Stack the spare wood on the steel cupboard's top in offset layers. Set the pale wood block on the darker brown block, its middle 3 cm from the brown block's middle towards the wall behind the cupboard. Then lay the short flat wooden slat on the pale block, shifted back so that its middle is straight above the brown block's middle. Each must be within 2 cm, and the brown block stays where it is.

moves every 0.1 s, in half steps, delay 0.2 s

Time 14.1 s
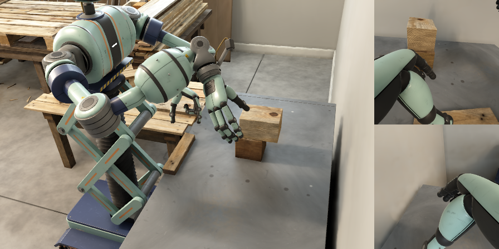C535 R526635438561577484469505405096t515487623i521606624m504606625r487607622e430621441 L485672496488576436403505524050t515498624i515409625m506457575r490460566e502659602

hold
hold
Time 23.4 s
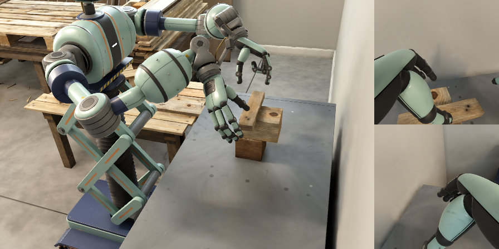C535 R526634439561577484469505405096t515487623i521606624m504606625r487607622e430621441 L541632488486580442405506532045t515494624i515412625m506456570r490460563e509626600

L499460523
L500480516m500500501
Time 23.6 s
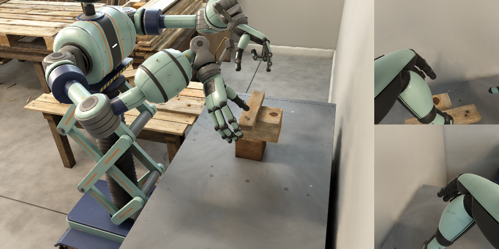C535 R526635439561577484469505405096t515487623i521606624m504606625r487607622e431622441 L541620491486580442405506532050t515498624i515409625m506457573r490460565e509621600

hold
hold
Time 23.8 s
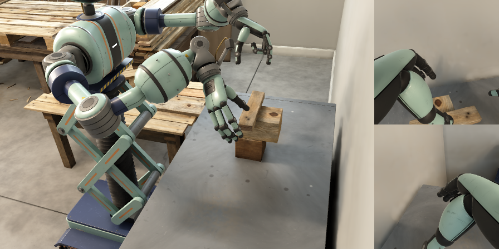C535 R526635439561577484469505405096t515487623i521606624m504606625r487607622e431622441 L542617493486580442405506532050t515498624i515409625m506457574r490460566e510619601

hold
hold
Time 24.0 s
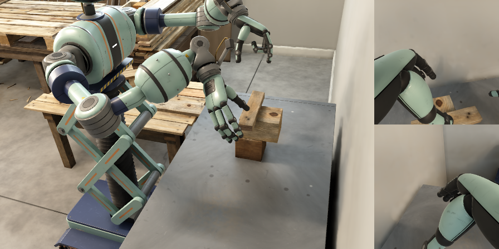C535 R526635439561577484469505405096t515487623i521606624m504606625r487607622e431622441 L542617493486580442405506532050t515498624i515409625m506457574r490460566e510618602

hold
hold
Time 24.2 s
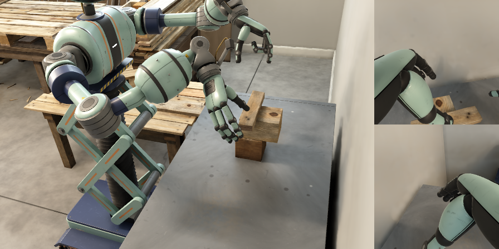C535 R526635439561577484469505405096t515487623i521606624m504606625r487607622e431622441 L542617493486580442405506532050t515498624i515409625m506457574r490460566e510618602

L496498502
hold
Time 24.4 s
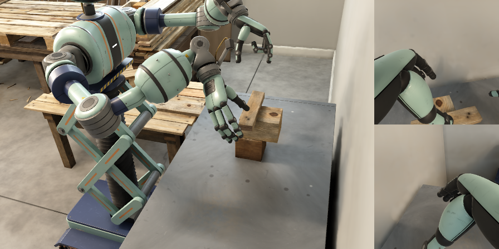C535 R526635439561577484469505405096t515487623i521606624m504606625r487607622e431622441 L542617493486580442405506532050t515498624i515409625m506457574r490460566e510618602

hold
hold
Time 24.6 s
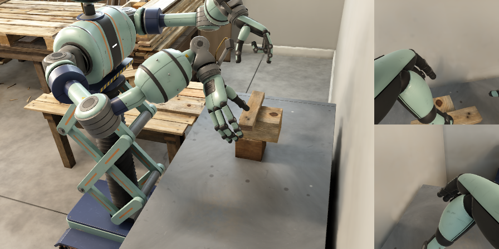C535 R526635439561577484469505405096t515487623i521606624m504606625r487607622e431622441 L542617493486580442405506532050t515498624i515409625m506457574r490460566e510618602

done
